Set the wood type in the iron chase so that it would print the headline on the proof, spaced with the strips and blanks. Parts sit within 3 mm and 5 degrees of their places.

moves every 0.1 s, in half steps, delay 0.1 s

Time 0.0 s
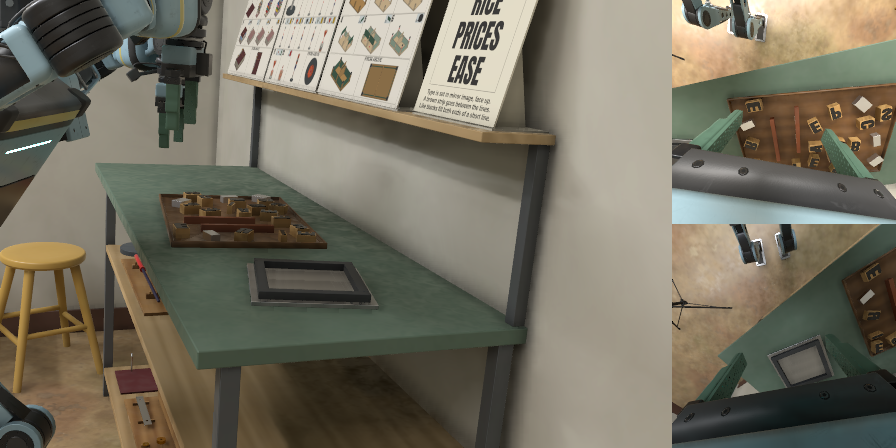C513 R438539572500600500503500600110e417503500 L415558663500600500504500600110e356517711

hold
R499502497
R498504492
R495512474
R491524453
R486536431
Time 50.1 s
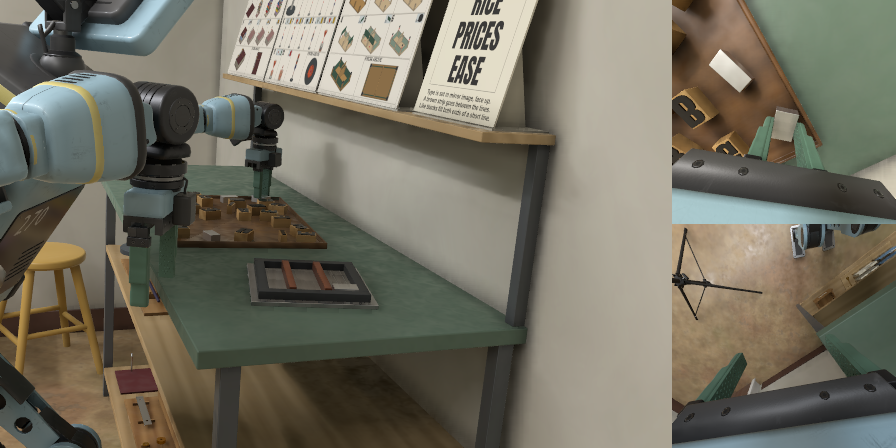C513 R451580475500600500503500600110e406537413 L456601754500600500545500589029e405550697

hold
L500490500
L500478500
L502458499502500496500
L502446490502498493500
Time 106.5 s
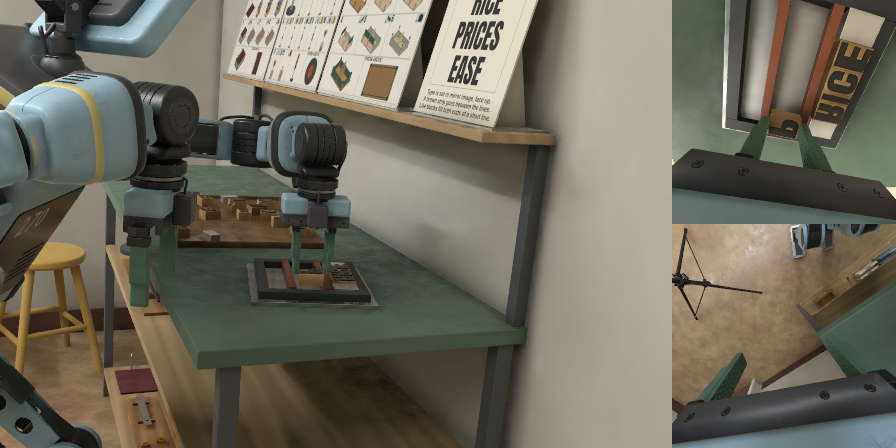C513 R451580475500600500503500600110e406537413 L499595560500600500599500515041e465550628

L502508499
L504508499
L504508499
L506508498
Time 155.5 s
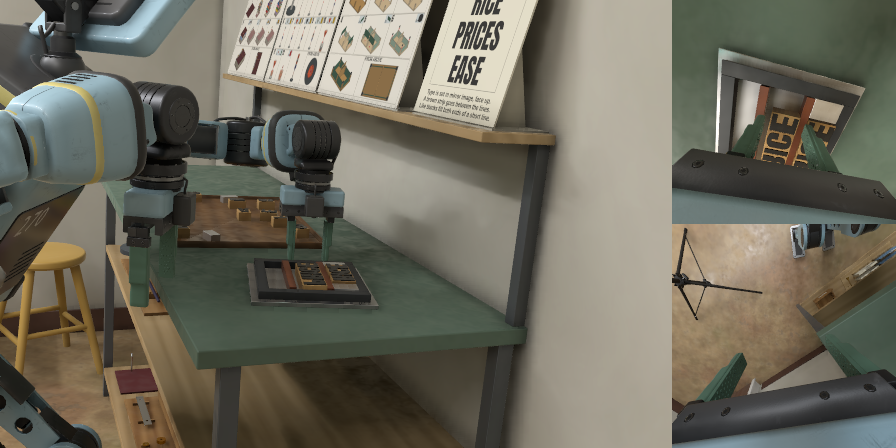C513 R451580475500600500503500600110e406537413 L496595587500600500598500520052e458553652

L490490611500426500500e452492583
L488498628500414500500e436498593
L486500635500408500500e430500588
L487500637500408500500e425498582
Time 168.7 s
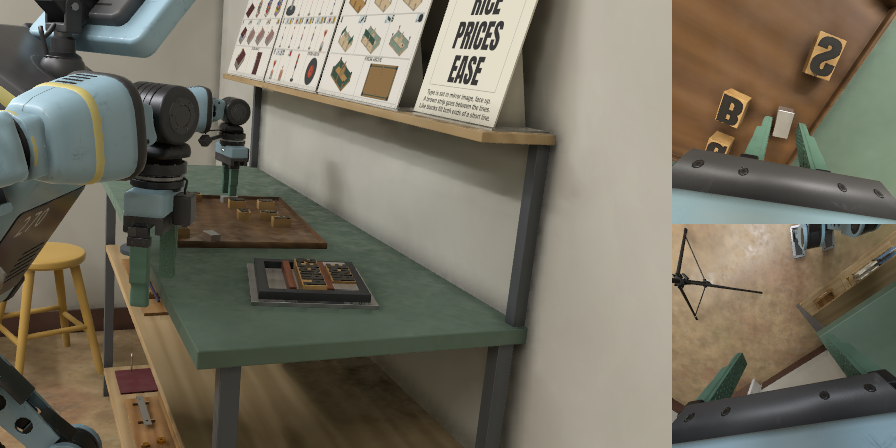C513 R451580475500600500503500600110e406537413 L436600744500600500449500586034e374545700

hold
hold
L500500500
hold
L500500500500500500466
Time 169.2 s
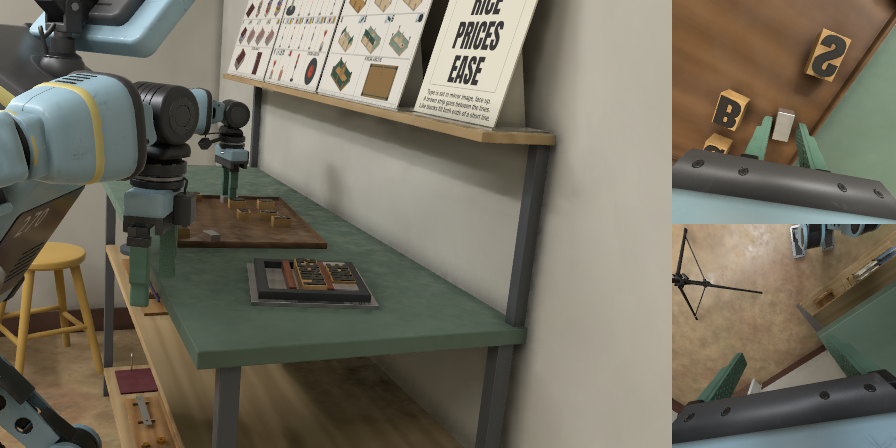C513 R451580475500600500503500600110e406537413 L436601744500600500449500586034e374545700

hold
hold
hold
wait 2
L500490500
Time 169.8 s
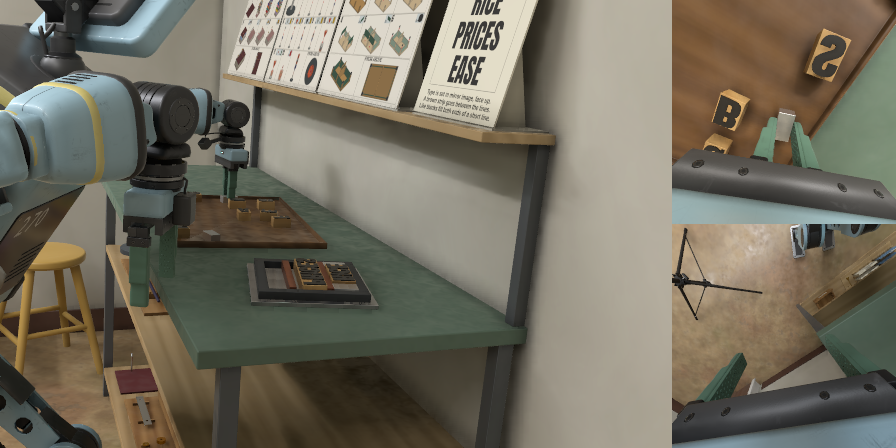C513 R451580475500600500503500600110e406537413 L436601744500600500449500586021e374545700

L500478500
L500460497
L502446490
L508454468500502500500
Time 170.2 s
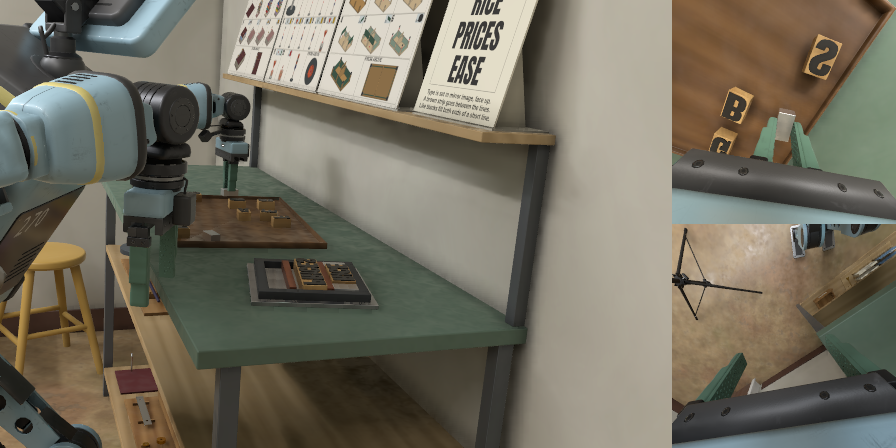C513 R451580475500600500503500600110e406537413 L436595744500600500449500586021e373544700

L514472445500504500500
L523488414500506500500
L529496389500506500500
L530500378500506500500e492504499
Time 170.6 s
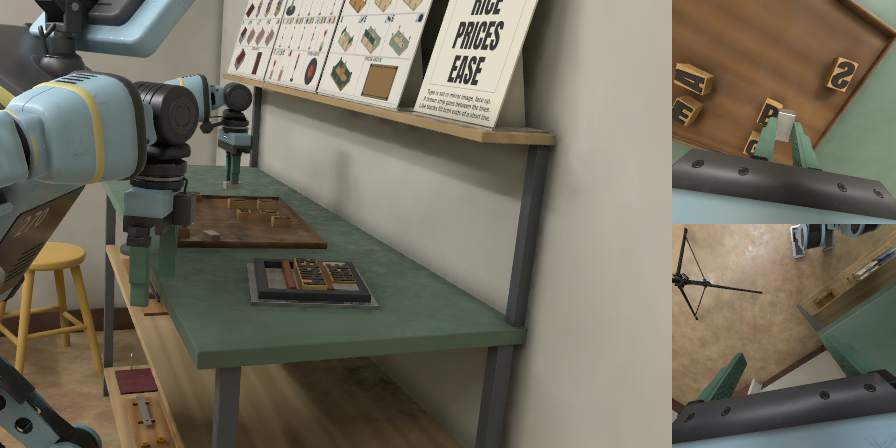C513 R451580475500600500503500600110e406537413 L440589729500600501452499588021e371543699

L530500372497506500500e503506500
L532500371497508500500e515508503
L533502373497508500500
L535500371499508498500
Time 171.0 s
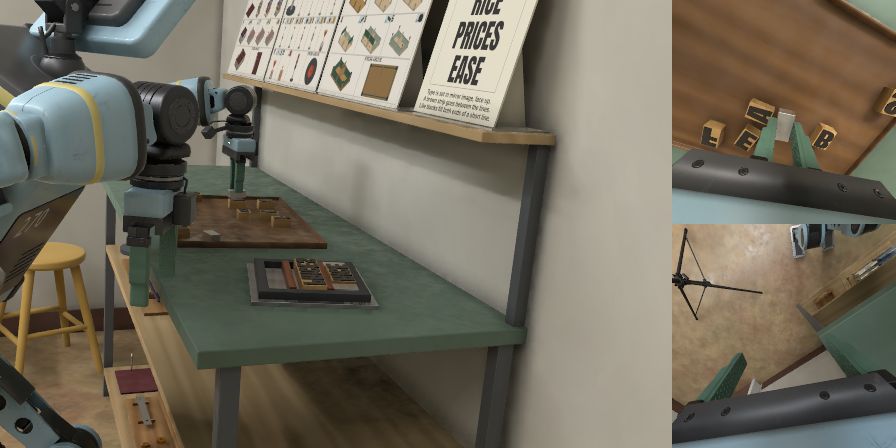C513 R451579475500600500503500600110e406538413 L447589702500600501457499590021e370544699

L533502370498506501500
L533500373498506501500
L533500373497508500500
L532500374499508498500
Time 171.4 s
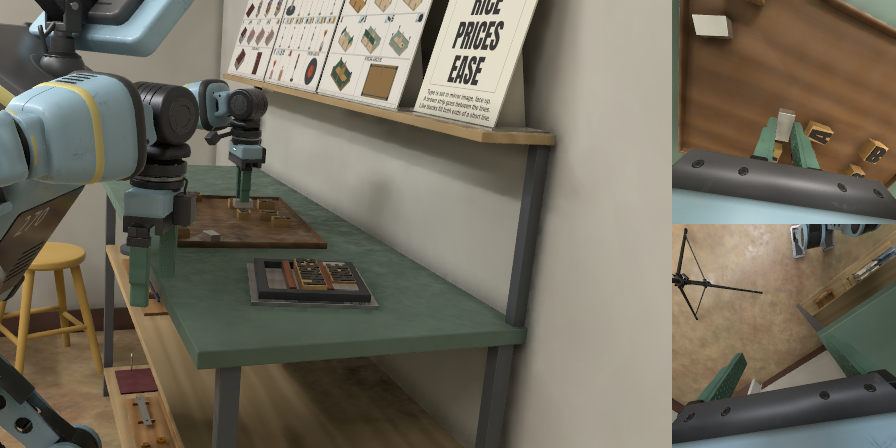C513 R451580475500600500503500600110e406537413 L454589674500600501461499592021e382545700

L532500374499508498500
L533500373497506500500
L533500373498506501500e615514471
L532500374500508500500
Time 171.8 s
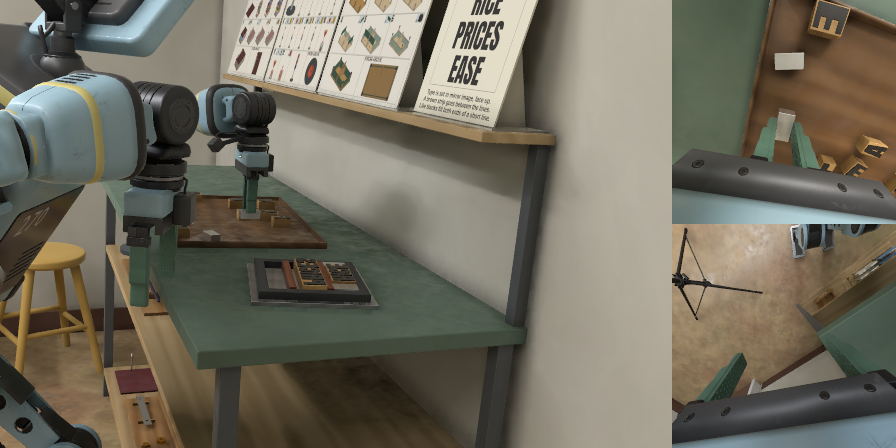C513 R451580475500600500503500600110e406537413 L462589646500600500466500594021e403548698

L532500374499508498500
L532500374499508498500
L532500374500508500500
L532500374498506501500e605502410
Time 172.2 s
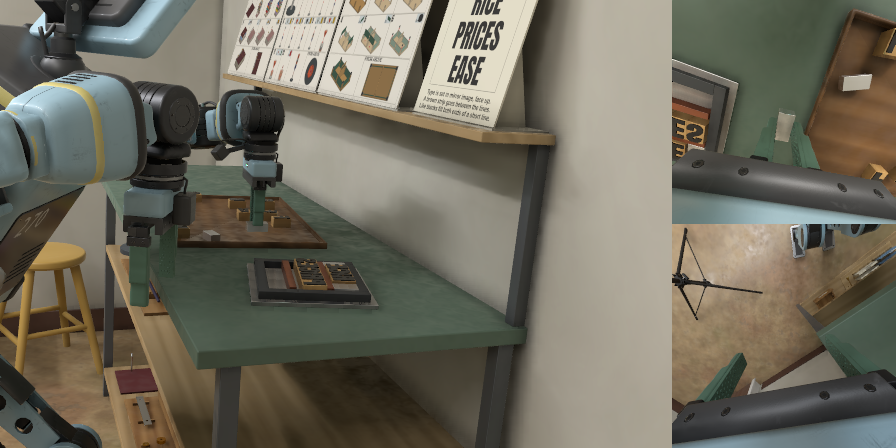C513 R451580475500600500503500600110e406538413 L469589619500600501472499596021e429551686

L532500374497506500500e592498404
L533500375499508498500e583498399
L532500374499508498500e574498394
L533500373499506498500e564498386
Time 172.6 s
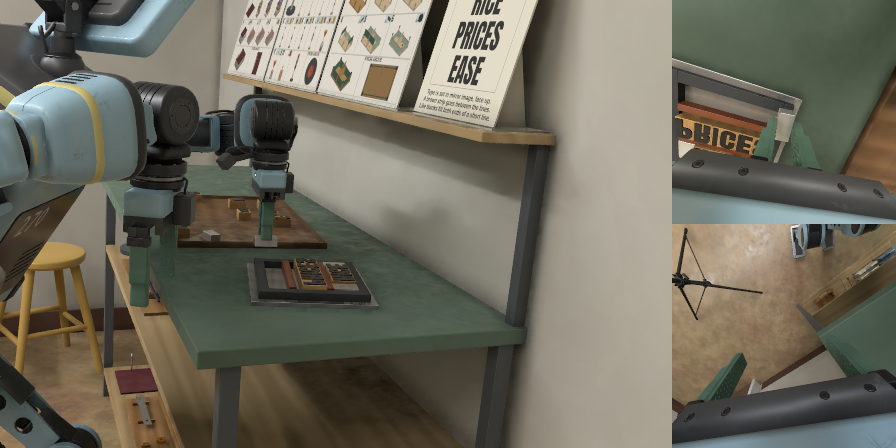C513 R451580475500600500503500600110e406537413 L476590591500600501477499597021e450551665

L533504375499506498500e551498389
L529510384499508498500e540500390
L526512399e527500406
L520512430499504498500
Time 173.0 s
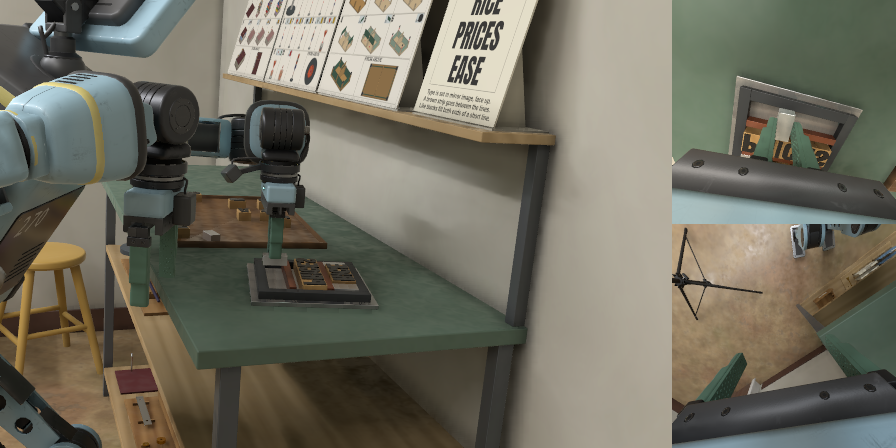C513 R451580475500600500503500600110e406537413 L483591565500600501482499598021e462551640

L513512459
L506510482
hold
hold
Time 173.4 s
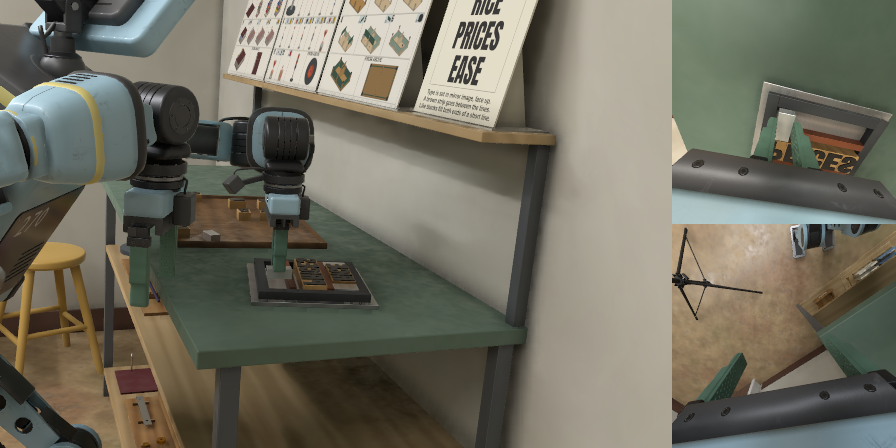C513 R451580475500600500503500600110e406537413 L485593557501600500483500599021e464551629

hold
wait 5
L497502500500502500500
L494504499
L493506498500504500500
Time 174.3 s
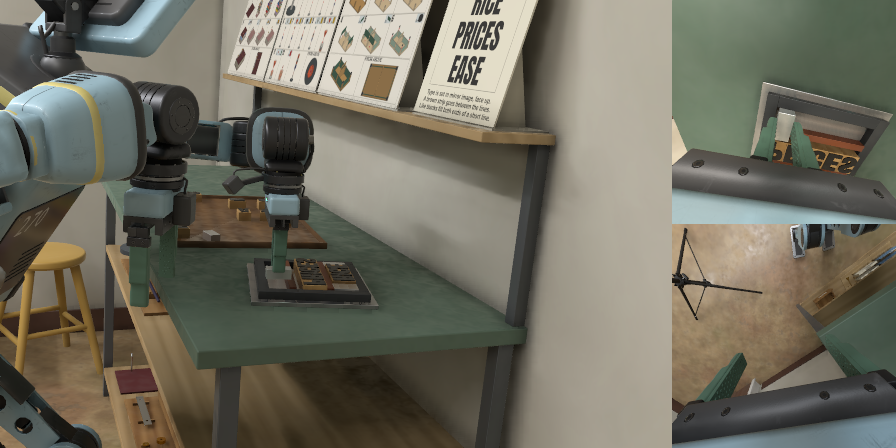C513 R451580475500600500503500600110e406537413 L485593557501600500484500599021e464551629

L496506498
L497508500
L500508500
L500508500
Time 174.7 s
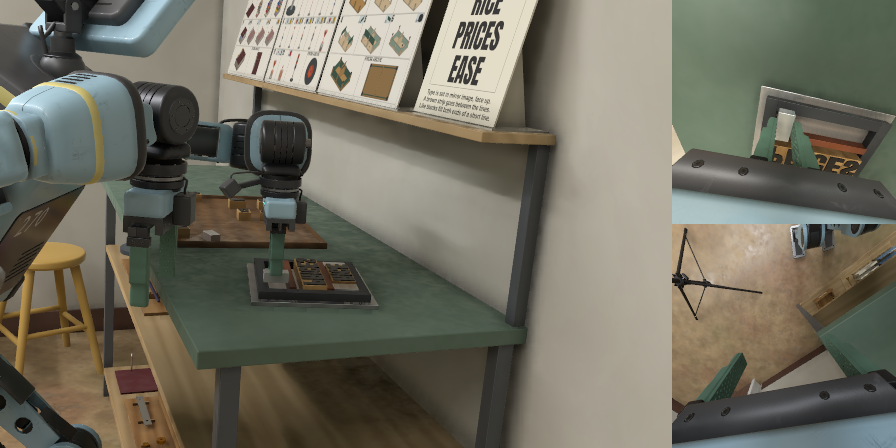C513 R451580475500600500503500600110e406537413 L484595557501600500485500599021e464552629

L500508500
L502506499
L506502501
L508500501
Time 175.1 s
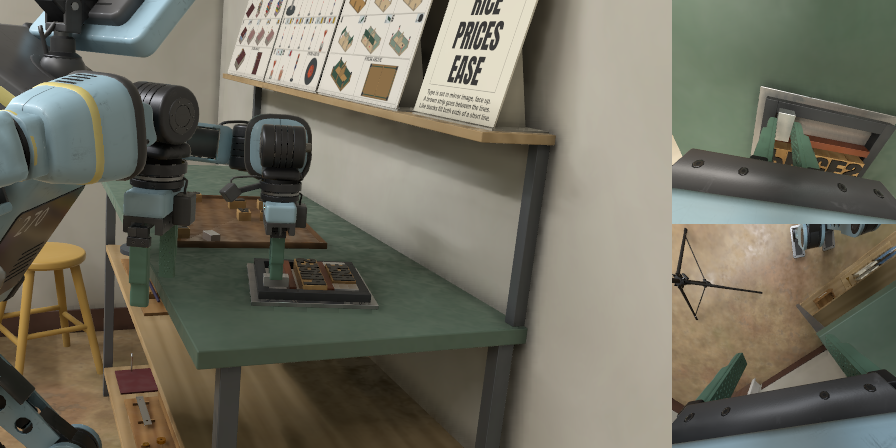C513 R451580475500600500503500600110e406537413 L485597557501600500485500599021e464553630

L510500502
L511500501
L511500501
L507502502
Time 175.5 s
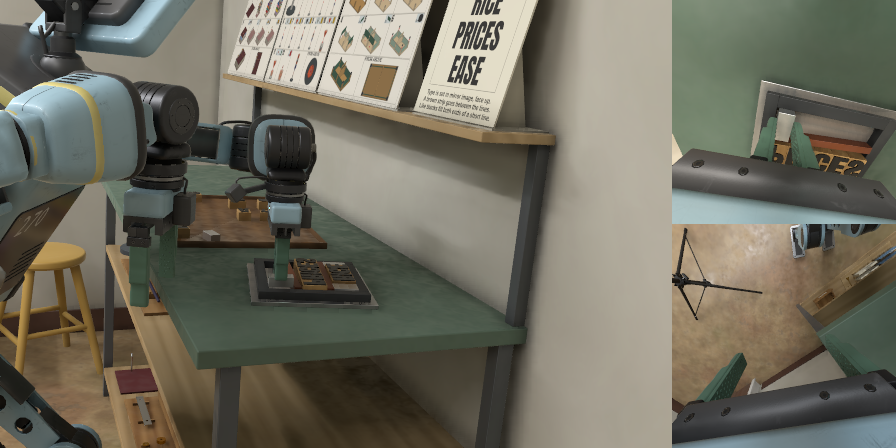C513 R451580475500600500503500600110e406537413 L487597557501600500485500599021e464553629

L501506502
L500508500
L500508497
L502508496
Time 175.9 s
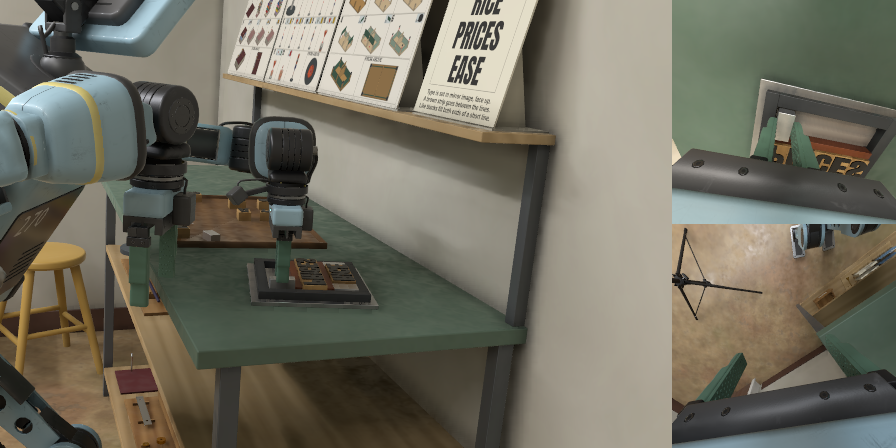C513 R451580475500600500503500600110e406537413 L487598557501600500485500599021e464554629

L500508497
L500508497
L500510497
L500508500
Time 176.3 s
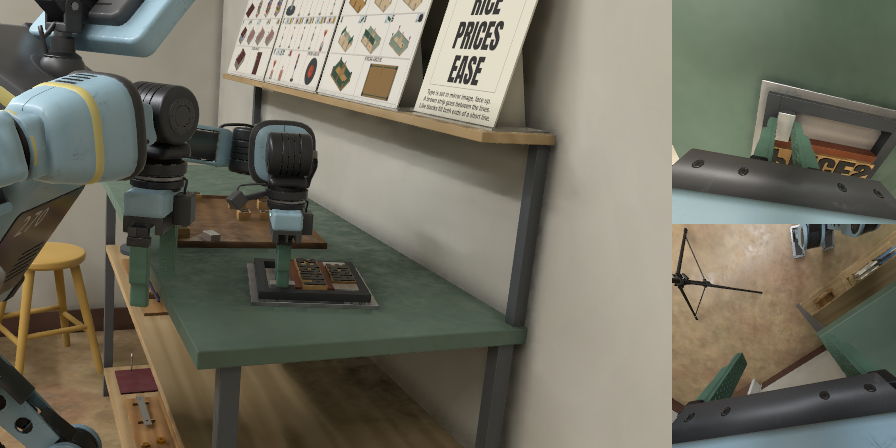C513 R451580475500600500503500600110e406537413 L487600557501600500485500599021e464555629

L500504500
hold
hold
L500500500500500500510
L500500500500500500506
